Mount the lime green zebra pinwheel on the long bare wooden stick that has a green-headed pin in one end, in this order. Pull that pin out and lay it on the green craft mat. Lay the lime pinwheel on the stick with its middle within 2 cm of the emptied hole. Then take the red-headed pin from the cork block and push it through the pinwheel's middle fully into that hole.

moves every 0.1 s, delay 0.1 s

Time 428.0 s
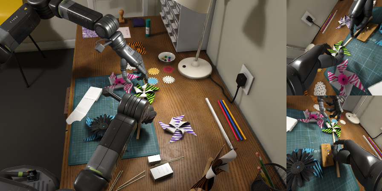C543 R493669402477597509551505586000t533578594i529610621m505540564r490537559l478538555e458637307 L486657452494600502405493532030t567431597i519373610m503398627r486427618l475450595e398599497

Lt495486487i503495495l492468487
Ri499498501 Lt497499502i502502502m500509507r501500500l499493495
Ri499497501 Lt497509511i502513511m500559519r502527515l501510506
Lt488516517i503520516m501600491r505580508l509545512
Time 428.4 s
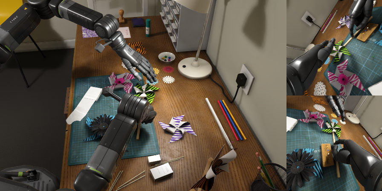C543 R493669402477597508551505586000t533578594i529610621m505540564r490537559l478538555e458637308 L486657452494600502405493532026t560398574i526361601m504354609r483362604l458384592e398599497

Lt479520515i502522515m501589449r507596466l517574487
Ri499497501 Lt479515509m502545444r505565441l516563457
Lt485505502i500509504r502520450l513528453
Lt494503500i500505502
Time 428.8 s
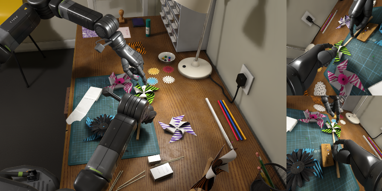C543 R493669402477597509551505586000t533578594i529609621m505540564r490537559l478538555e458637308 L486657452494600502405493532000t539418593i529385619m506460576r490463580l475459581e398599497

Ri499497502 Lt499503501m500499494r500499494
hold
Ri499498501 L499502499t500502501
L499505499t500501500
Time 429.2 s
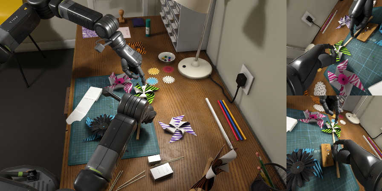C543 R493669402477597509551504586000t533578594i529609622m505540564r490537559l478538555e458637308 L486657452494600502405493532000t533421594i529390621m505460565r490462559l478462555e398599497

L499508500
L499506500
L499503500
Ri499499501
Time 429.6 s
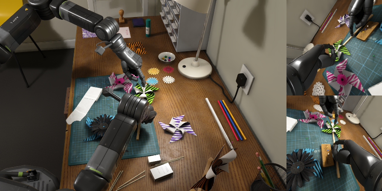C543 R493669402477597509551504586000t533578594i529609622m505540564r490537559l478538555e458637307 L486660452493600502405493532000t533422594i529390621m505459564r490462559l478462555e398600498

hold
Ri499499500 L499499499
Ri499500500
hold
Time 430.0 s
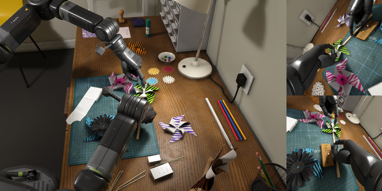C543 R492669402477597509551505586000t533578594i529610621m505540564r490537559l478538555e458637307 L486660452494600502405493532000t533422594i529390621m505459564r490462559l478462555e398601498

Ri499498500
Ri499498500
Ri499497501
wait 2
Ri500497501 L500500500
L500501500
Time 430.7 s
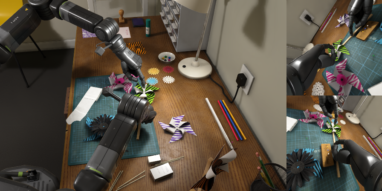C543 R492669402477597509551505586000t533578594i528610621m505540564r490537559l478538555e458637308 L486660452494600502405493532000t533422594i529390621m505459564r490462559l478462555e398601498

L500502501
L500502500
L499502500
L499502499
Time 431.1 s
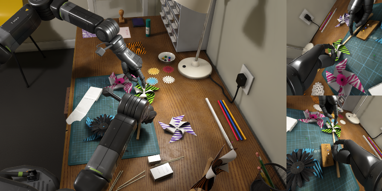C543 R493669402477597509551505586000t533578594i529610621m505540564r490537559l478538555e458637308 L487661453494600502405493532000t533422594i529390621m505459564r490462559l478462555e399601498

L499502500
L499502500
L499502500i500501501
L499502499
